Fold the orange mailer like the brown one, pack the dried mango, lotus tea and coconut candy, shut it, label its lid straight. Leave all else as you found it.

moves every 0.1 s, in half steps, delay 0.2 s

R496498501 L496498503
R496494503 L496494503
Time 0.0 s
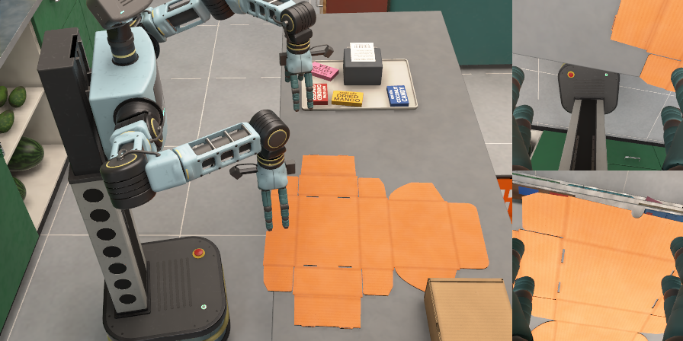C544 R496762495500600500486500599112t519434631i519566631m481566631r481434631e425710465 L516750587500600500514500401112t519566631i519434631m481434631r481566631e463708642

R496484503e502488500 L496484503e501488496
R498470502e502472500 L496470501e501472496
R498454500e502456500 L496454501e501456496
R496440501e502446502 L496440503e499448494
R496436501e502444502 L498438502e499446494
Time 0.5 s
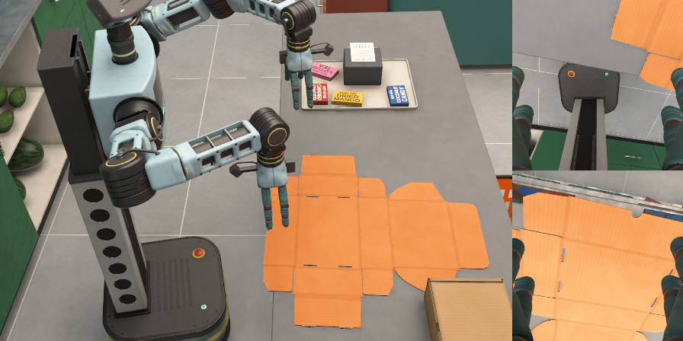C544 R496760495500600500486500599112t519434631i519566631m481566631r481434631e425708465 L516748587500600500514500401112t519566631i519434631m481434631r481566631e463706642

R496436503e502444502 L498438502e499444494
R498438502e502444502 L498440502e501444494
R498440502e502444502 L496440503e499446496
R498446500e502448500 L496446503e502450498
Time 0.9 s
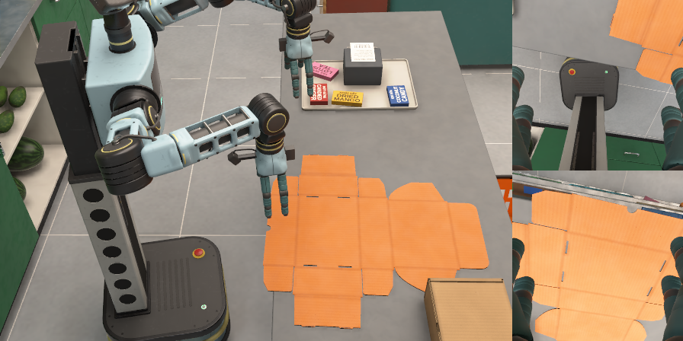C544 R496750495500600500486500599112t519434631i519566631m481566631r481434631e425699465 L516738587500600500514500401112t519566631i519434631m481434631r481566631e463697641

R496446501e502448500 L496446503e502448498
R496444501e502446500 L496444503e501446496
R496442503e502444500 L496444501e501446496
R496444503e502444500 L496444501e501446496
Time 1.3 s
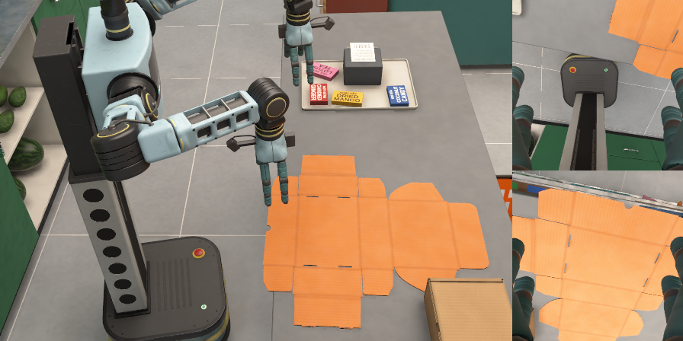C544 R496741495500600500486500599112t519434631i519566631m481566631r481434631e425690465 L516729587500600500514500401112t519566631i519434631m481434631r481566631e463688641

R496444503e502444500 L496446503e502446498
R496450501e502446500 L496450503e502448500
R496460501e502454500 L496462503e502454502
L496476503
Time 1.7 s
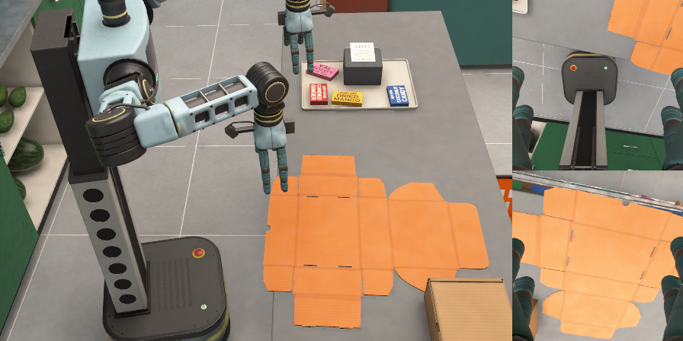C544 R496733495500600500486500599112t519434631i519566631m481566631r481434631e425681465 L516721587500600500514500401112t519566631i519434631m481434631r481566631e463678641

R498490502
L498496502
hold
hold
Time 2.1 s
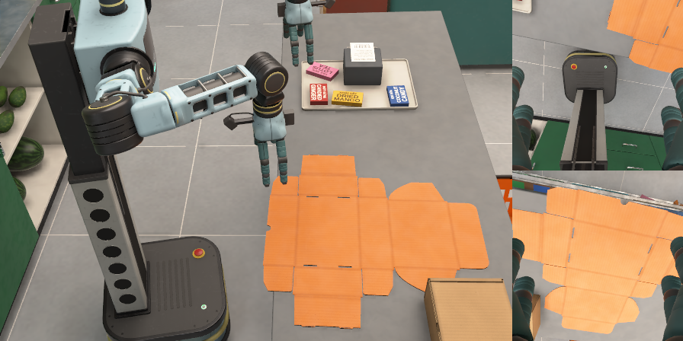C544 R496727495500600500486500599112t519434631i519566631m481566631r481434631e425675465 L516715587500600500514500401112t519566631i519434631m481434631r481566631e463672642

hold
hold
B501495498
B504487494
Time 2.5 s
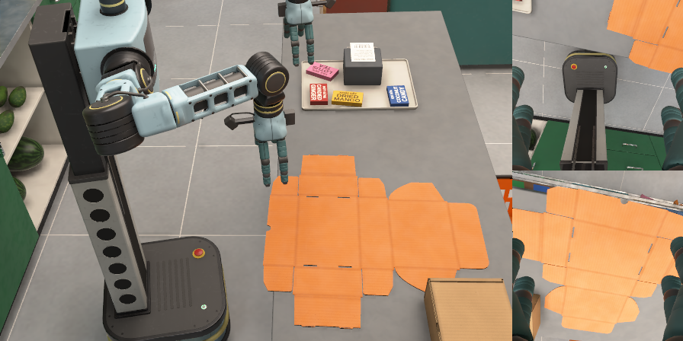C544 R496727495500600500486500599112t519434631i519566631m481566631r481434631e425675465 L516715587500600500514500401112t519566631i519434631m481434631r481566631e463672642

B507476489
B510466485
B511457481
B513450478
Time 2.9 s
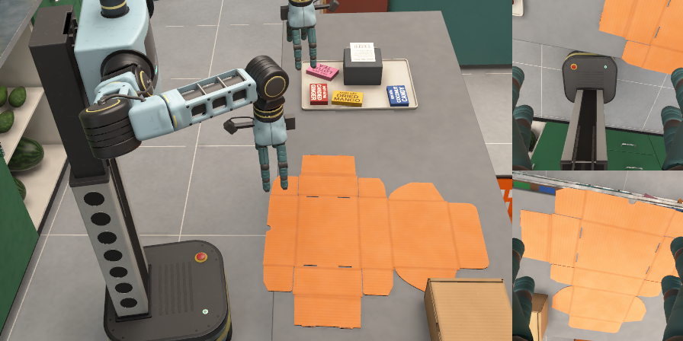C544 R496726488500600499489501599112t519434631i519566631m481566631r481434631e426675460 L518715580500600499512499401112t519566631i519434631m481434631r481566631e466672636

B514446476
B515444476
B515445475
B514447476
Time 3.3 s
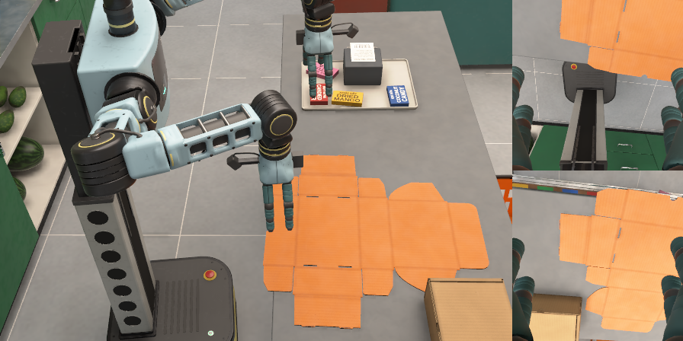C544 R499727460500600500495500600112t519434631i519566631m481566631r481434631e426675439 L526715549500600500505500400112t519566631i519434631m481434631r481566631e477672612

B513451478
B511457481
B509465484
B507474489
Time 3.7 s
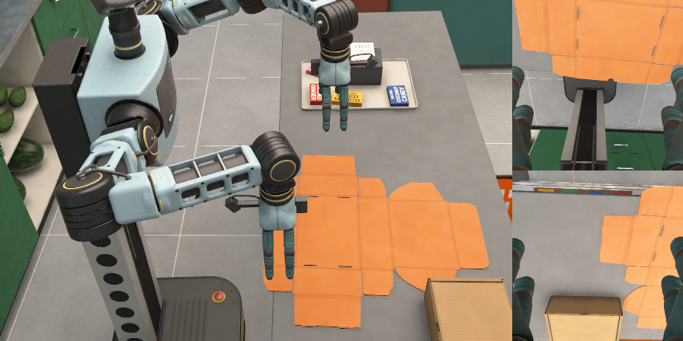C544 R498727432500600500502500600112t519434631i519566631m481566631r481434631e424675416 L532715520500600500499500400112t519566631i519434631m481434631r481566631e487672585

B504485494
hold
hold
hold
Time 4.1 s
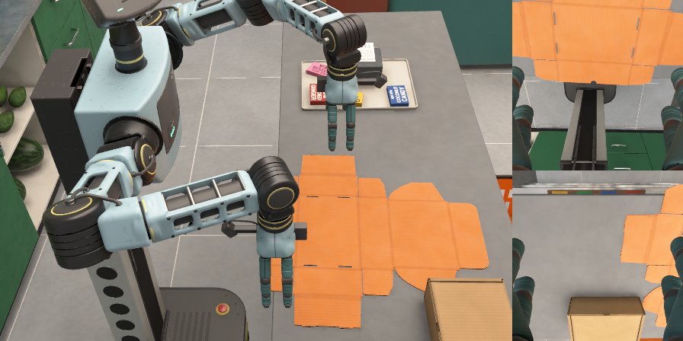C544 R498727419500600500504500600112t519434631i519566631m481566631r481434631e423675404 L534715506500600500496500400112t519566631i519434631m481434631r481566631e492672572

hold
hold
hold
hold
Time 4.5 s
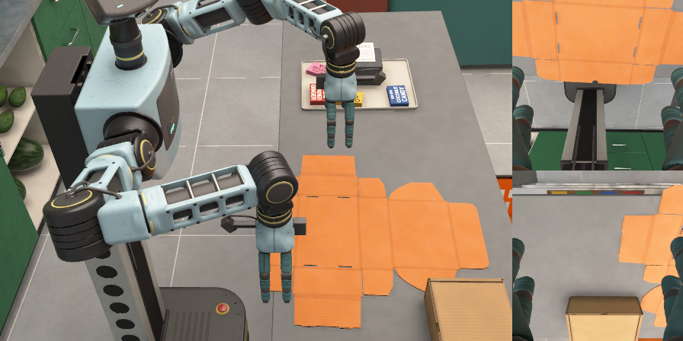C544 R497726421500600500504500600112t519434631i519566631m481566631r481434631e423675404 L533715508500600500496500400112t519566631i519434631m481434631r481566631e492672571

hold
R495496507
hold
hold
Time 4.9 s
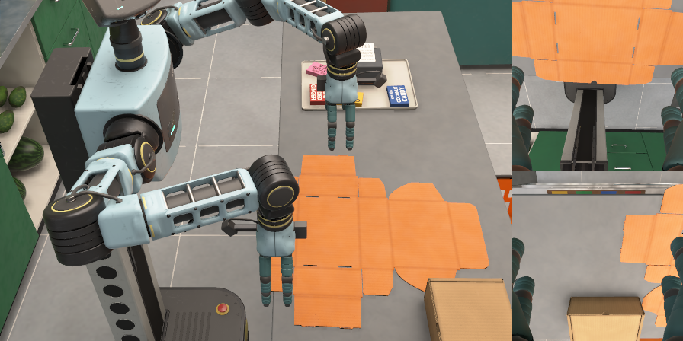C544 R497727420500600500504500600112t519434631i519566631m481566631r481434631e423675404 L534715507500600500496500400112t519566631i519434631m481434631r481566631e492672571

hold
hold
L493502497494498501500
L489506484483496507500
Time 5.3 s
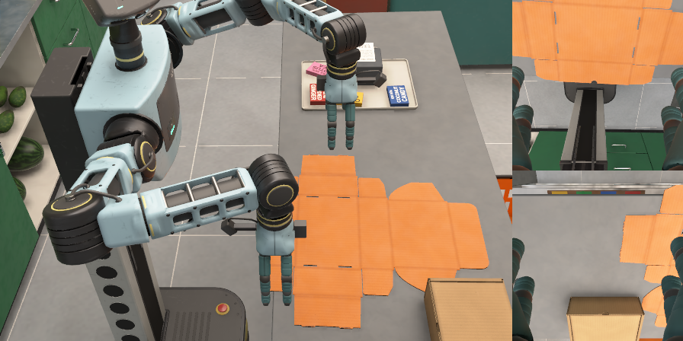C544 R497727420500600500504500600112t519434631i519566631m481566631r481434631e423675404 L534715507500600500496500400112t519566631i519434631m481434631r481566631e492672571

L479508465468492514500
L469508443451486522500e514520530
L457500427435478533500e517524546
L448478412421466544500e519530557
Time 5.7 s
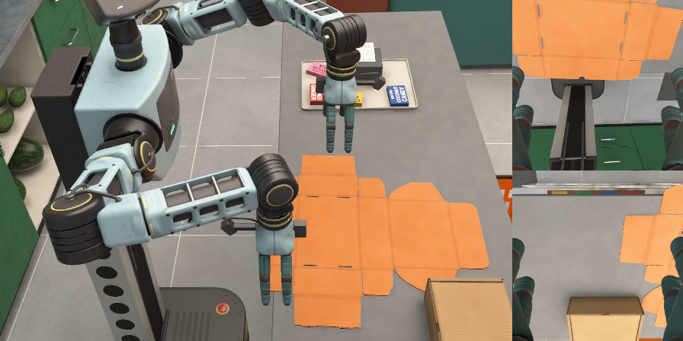C544 R497727421500600500504500600112t519434631i519566631m481566631r481434631e423675404 L532716503495599490499489401112t519566631i519434631m481434631r481566631e493673572

L444448409408456561500e520542572
L449412414401444576500e518554584
L463374434394432596500e516558593
L489342463394422616500e508566604
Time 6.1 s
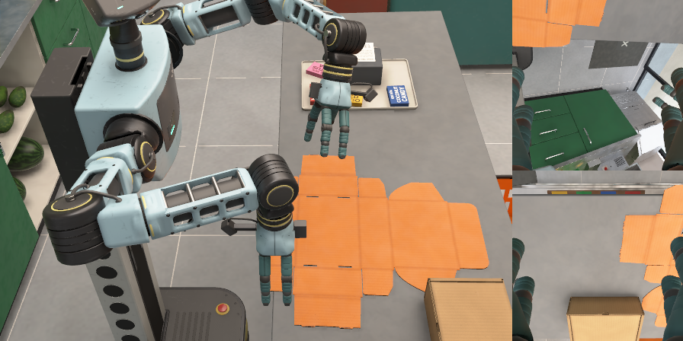C544 R497727420500600500504500600112t519434631i519566631m481566631r481434631e422675404 L523712487478581446525451416112t519566631i519434631m481434631r481566631e495678581

L523324506396418636500e500576608
L561324553400416658500e491584610
L597348601406420677500e476588617
L619392644410426697500
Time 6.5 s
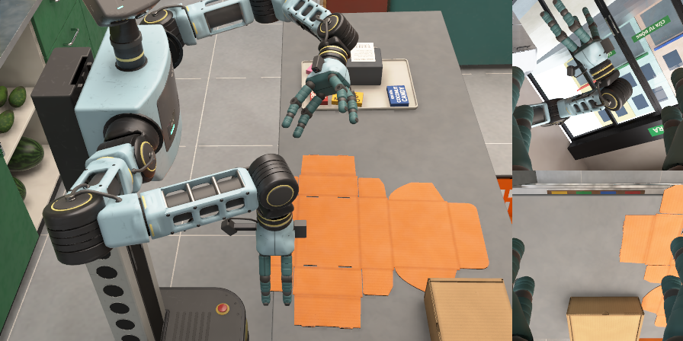C544 R497727421500600500504500600112t519434631i519566631m481566631r481434631e422675404 L522685480479519404585455473112t519566631i519434631m481434631r481566631e497687597

L627456671416434708500
L614532682421440711500
L589608674432442707500
L549680658448442695500
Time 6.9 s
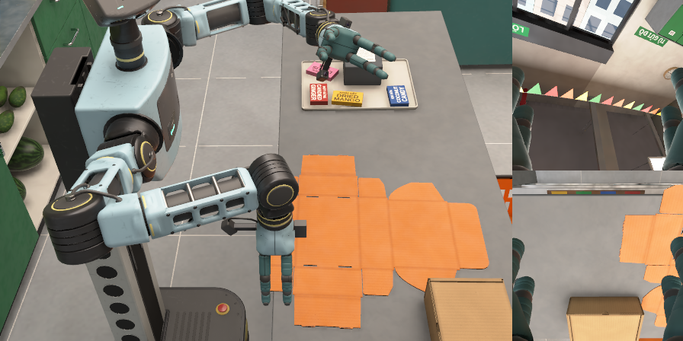C544 R497727421500600500504500600112t519434631i519566631m481566631r481434631e422675404 L542667502532474409581557512112t519566631i519434631m481434631r481566631e492700616

L506736637472440683500
L460770622495442666500
L420778611519446651500
L386764607534454634500
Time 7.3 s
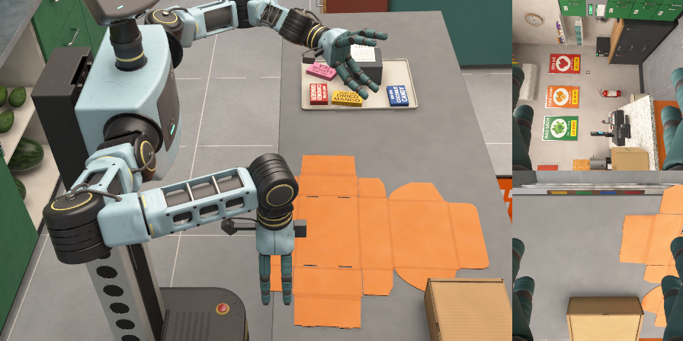C544 R497727421500600500504500600112t519434631i519566631m481566631r481434631e422675404 L552697528572512431482598499112t519566631i519434631m481434631r481566631e481711631

L365734603545464618500
L360692596546474599500
L366648585545484583500
L387604571537490564500
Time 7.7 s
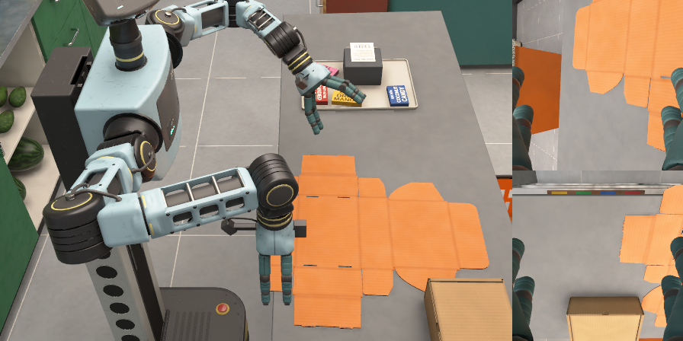C544 R497727421500600500504500600112t519434631i519566631m481566631r481434631e423675404 L534740546554572456420561500112t519566631i519434631m481434631r481566631e473714638

L416568551528494548500
L447538533518496529500
hold
hold
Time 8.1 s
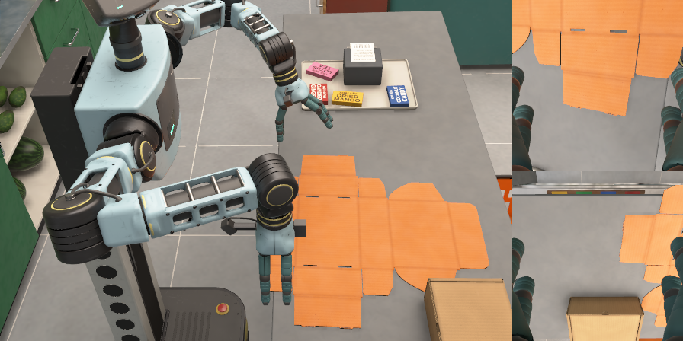C544 R497727421500600500504500600112t519434631i519566631m481566631r481434631e423675404 L516758558527593475404529503112t519566631i519434631m481434631r481566631e469715641

hold
hold
hold
hold
hold
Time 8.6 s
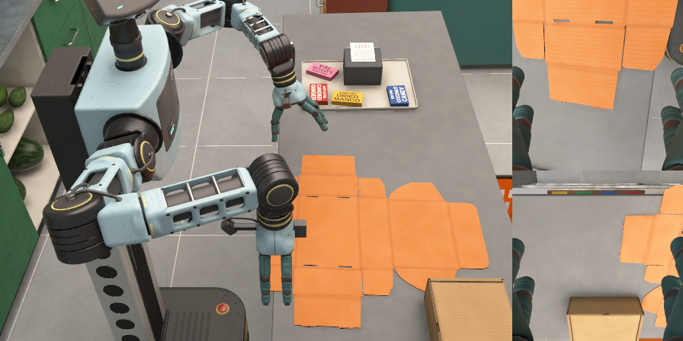C544 R497727421500600500504500600112t519434631i519566631m481566631r481434631e423675404 L514759559524595478403525503112t519566631i519434631m481434631r481566631e470715640

L496498503
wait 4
R499502506502498500500
R504508522509494496500e504504497
R513518548523486492500e503510495
R523526579538476485500e505516493
R533530610552470476500e506524491
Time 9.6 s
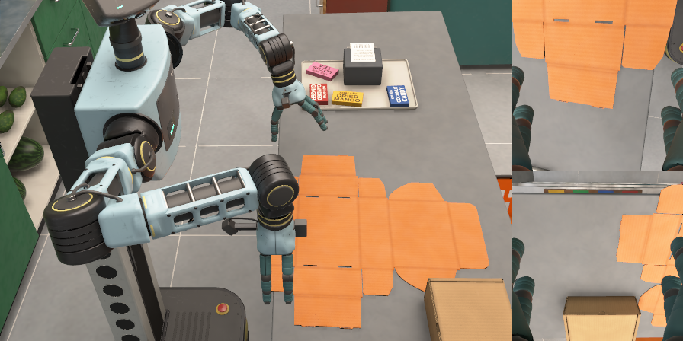C544 R498727422500600501503499600112t519434631i519566631m481566631r481434631e423675404 L514759559524595478403525503112t519566631i519434631m481434631r481566631e469715641

R541524637567466467500e508532488
R548512662579468456500e510540488
R554492675590476448500e510550486
R562468675597488441500e510554486
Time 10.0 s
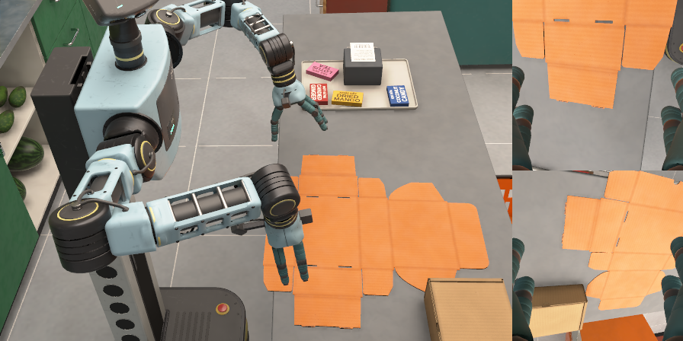C544 R504732441511594533483469594112t519434631i519566631m481566631r481434631e424678402 L514759559524595478403525503112t519566631i519434631m481434631r481566631e469714641

R571446659598506436500e516560489
R580436629594526437500e514566489
R589440591585548445500e515568491
R593460547572568460500e517570495
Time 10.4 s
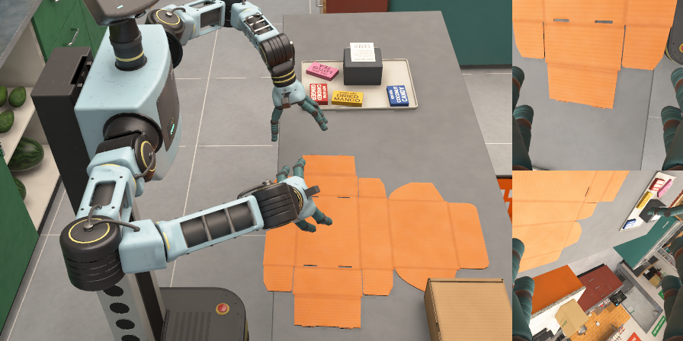C544 R515727470533557575461435566112t519434631i519566631m481566631r481434631e426687400 L514759559524595478403525503112t519566631i519434631m481434631r481566631e469715641

R592494503557586487500
R584528461549600519500
R568560430547606554500
R543586414550604580500
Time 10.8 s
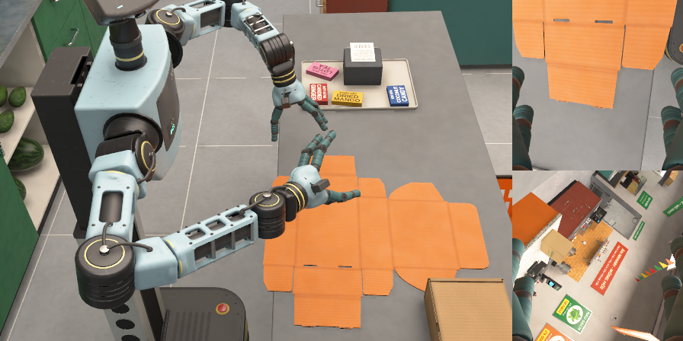C544 R532720477569517570468419550112t519434631i519566631m481566631r481434631e429697399 L514759559524595478403525503112t519566631i519434631m481434631r481566631e469715641

R504608418550594598500e515526501
R465618435545582605500
R429618459537568607500
R401612482529554606500
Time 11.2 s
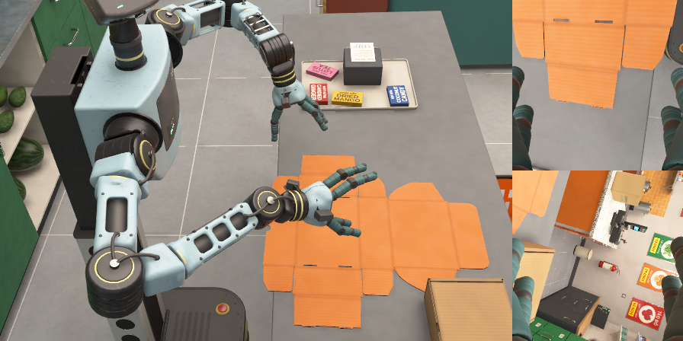C544 R539734463587537531530408525112t519434631i519566631m481566631r481434631e431705399 L514759559524595478403525503112t519566631i519434631m481434631r481566631e469714641

R384594500521540600500
R378574509515530591500e515508501
R385552514511520577500 L498500500
R401534515506512564500
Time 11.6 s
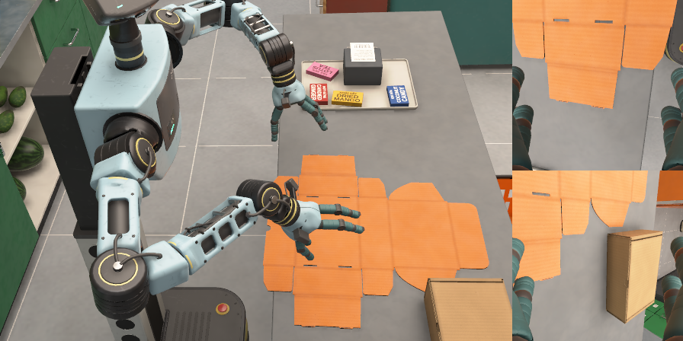C544 R526751459565574518575434497112t519434631i519566631m481566631r481434631e432706400 L514759559524595478403525503112t519566631i519434631m481434631r481566631e469714641

R423520513503506548500
R449510508502502532500
R472504503
hold
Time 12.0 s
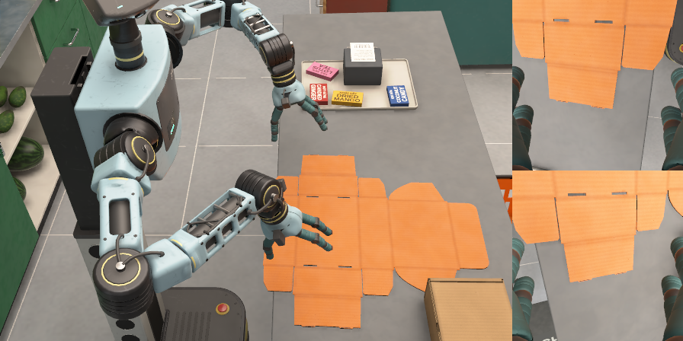C544 R508759462532593518594470486112t519434631i519566631m481566631r481434631e434707400 L514759559524595478403525503112t519566631i519434631m481434631r481566631e469715641

R494500501
hold
hold
hold
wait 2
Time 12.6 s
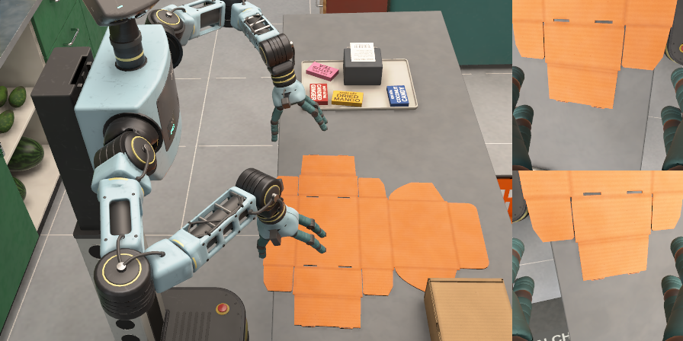C544 R505760462528594518596475486112t519434631i519566631m481566631r481434631e434707400 L514759559524595478403525503112t519566631i519434631m481434631r481566631e469715641

R496498501
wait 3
R498522500t500506500i500494500m500494500r500506500 L496522501t500494500i500506500m500506500r500494500
R498546500t500512500i500488500m500488500r500512500 L496546501t500488500i500512500m500512500r500488500
R496564501t500512500m500488500r500512500 L496564501t500488500i500512500m500512500r500488500
R496570501t500511500i500489500m500489500r500511500 L498570500t500489500i500511500m500511500r500489500
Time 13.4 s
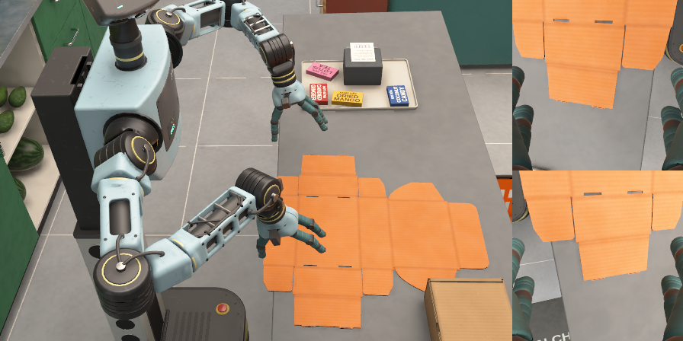C544 R505760462528594518596475486112t519435631i519565631m481565631r481435631e434707400 L514760559524595478403525503112t519565631i519435631m481435631r481565631e469715641

R496570501t500511500i500489500m500489500r500511500 L498570500t500489500i500511500m500511500r500489500
R498570500t500511500i500489500m500489500r500511500 L498572502t500489500i500511500m500511500r500489500
R498570500t500511500i500489500m500489500r500511500 L496572503t500489500i500511500m500511500r500489500
R498570500t500511500i500489500m500489500r500511500 L496572501t500489500i500511500m500511500r500489500
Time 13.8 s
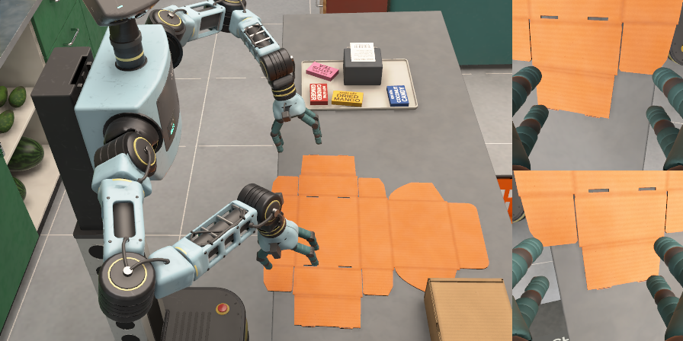C544 R505770462527594518596475486087t519449631i519553631m481552631r481448631e434710400 L514770559524595478403525503087t519551631i519448631m481448631r481552631e468719640

R496572501t500511500i500489500m500489500r500511500 L498570500t500489500i500511500m500511500r500489500
R496568501t500512500i500489500m500489500r500511500 L498566500t500488500i500511500m500511500r500489500
R496548503t500512500i500489500m500489500r500511500 L498548500t500488500i500512500m500512500r500488500
Rt500512500i500488500m500488500r500512500 Lt500488500i500512500m500512500r500488500
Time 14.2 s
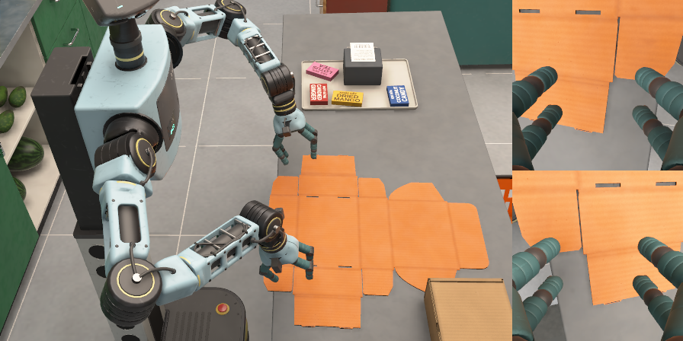C544 R505783462527595518596475486057t519465631i519538632m481538632r481462632e435715401 L514783559524595478403525503057t519536631i519462632m481462632r481538632e467723639

Rt500506499i500488499m500488499r500512499 Lt500494500i500512500m500512500r500488500
Rt500504499i500494499m500494499r500506499 Lt500496499i500506499m500506499r500494499
Lt500497499i500504499m500504499r500496499
Rt500506499i500493498m500493498r500507498 Lt500492498i500509497m500509497r500491497
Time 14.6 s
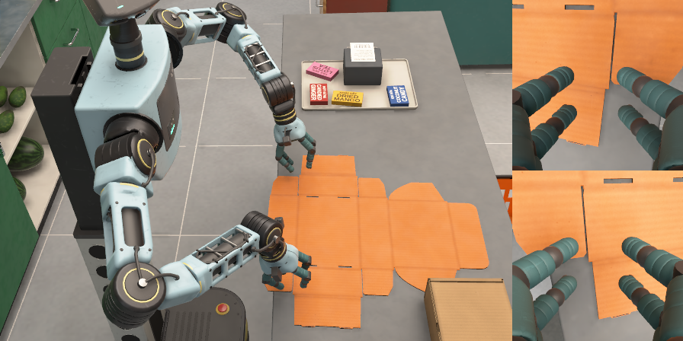C544 R505790462528594518596475486031t519478631i519525632m481525632r481475632e435718402 L514790559524595478403525504031t519522631i519475632m481475632r481525632e467725639

R500508500t500502500i500496499m500496499r500504499 L498508500t500497500i500505499m500506499r500495499
R500526502t500507498i500487496m500487496r500513496 L498526498t500495498i500510497m500510497r500490497e503504495
R500542502t500498501i500501501m500501501r500499501 L497542496t500504501i500497501m500497501r500503501
R501548504t500497501 L497548496
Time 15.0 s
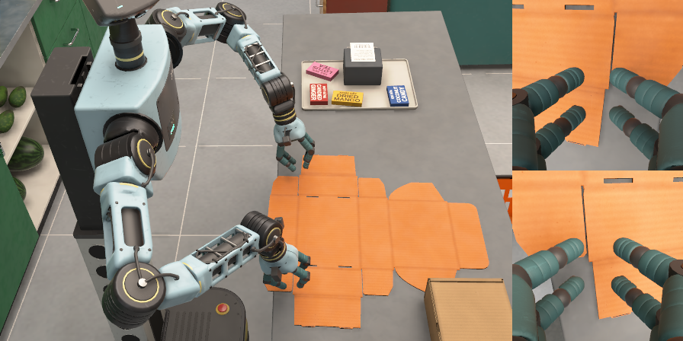C544 R505790462528594518596475486020t519482630i519519630m481519630r481481630e435718402 L514790559524595478403525503017t519516630i519483630m481483630r481517630e467725638

R500540508 L497542493m500494502
R499524518 L495526485i500497501r500503501
R499510518 L497512482
R499504516 L495504487
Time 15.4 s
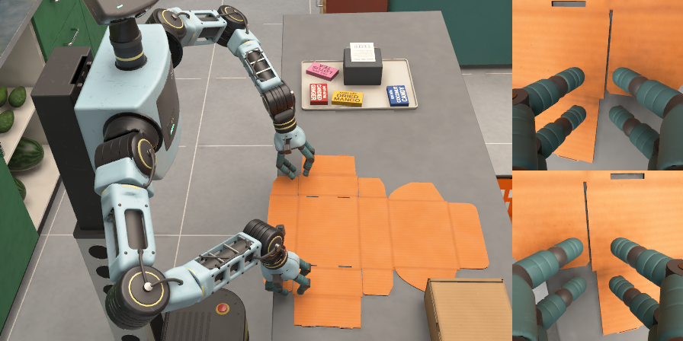C544 R505797463527594518596475486022t519481631i519519631m481518631r481482631e436722404 L514797558524595478403525503022t519520631i519481630m481481630r481519630e467728637

Rr500496501
Rr500495502 Lr500505502
Rr500494502
R499502506r500494503 Lr500506503
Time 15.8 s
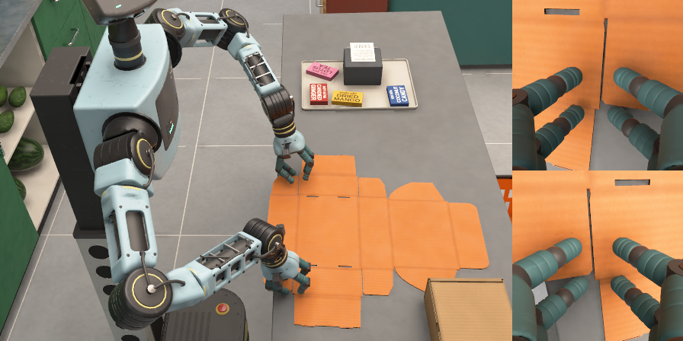C544 R505798464527595517596475486023t519480631i519520631m481519631r481484630e437724405 L513798556524595479403525504024t519520631i519480631m481480631r481516629e468729635

R498502509r500493503 L497502496r500507503
R490504522r500492503 L486502511498498498500r500508503
R483504538502498500500 L472504526
R473504552502496500500r500490503 L461504540498496500500r500509503
R470504557502496500500e510520510 L456504547498494500500r500511503
R469504559504496499500r500487504 L454504548r500512504
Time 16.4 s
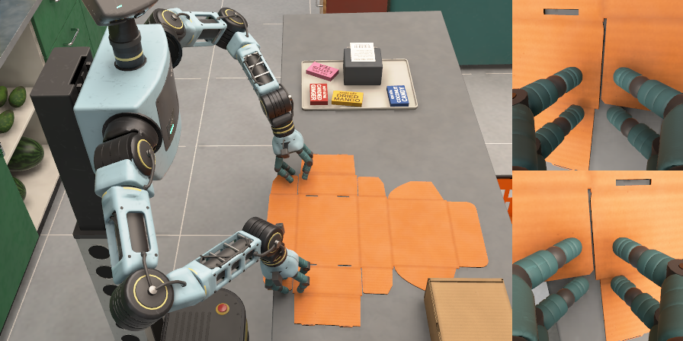C544 R505798465527595517596475486023t519480631i519520631m481519631r481484630e438725405 L513798557524595479403525504024t519520631i519480631m481480631r481516630e467728637

R472502554504496499500r500486504 L458502547498494500500r500513504
R483490530r500484504 L473492542r500515504
R496480511502498502500t500494500i500506500m500506500r500477504 L492478534498500500500t500506500i500494500m500494500r500522503
R514474528493496503500t500492500i500508500m500509500r500474502 L509456504502518502500t500518500i500482500m500482500r500536500
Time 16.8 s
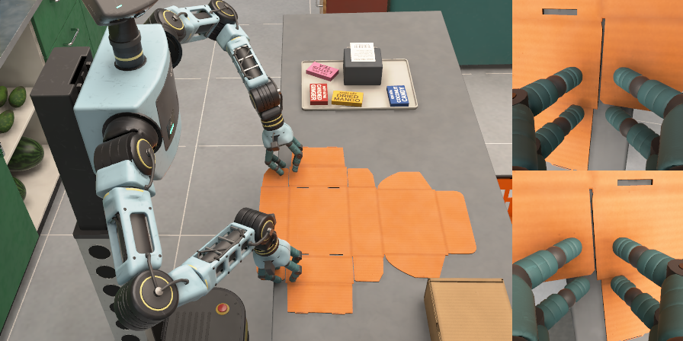C544 R500798474527595517596474489023t519480631i519520631m481519631r481485629e439728407 L506798566525595479403526501024t519520631i519480631m481480631r481515630e460724643

R522474563481494506500r500481500 L521442473508538500500t500525500i500475500m500475500r500542495
R517480599476496503500r500496499 L530448445515562501500m500479500r500518497
R504486615477500494500i500502500r500507499 L539468438518578501500r500501499e580512450
R487492621479504484500r500511499 L543486437521588502500r500491501
